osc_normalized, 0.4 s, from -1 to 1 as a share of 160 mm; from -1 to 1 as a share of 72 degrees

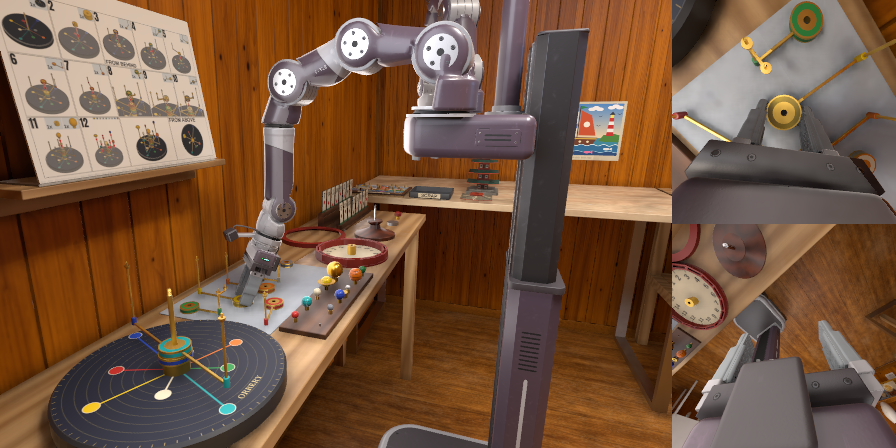R 177 -447 297, 0 0 -100, -47 -88 0, 94. L 480 251 22, 30 27 -91, 67 -74 0, 46. Base. Camera -37 1040 426, 33 -91 -24, -94 -34 0

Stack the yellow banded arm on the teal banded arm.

[0.000, 0.000, 0.000, 0.000, 0.000, 0.000, -1.00, 0.000, 0.005, 0.218, 0.001, 0.002, 0.037, 0.24, 0.000, 0.000, 0.000]
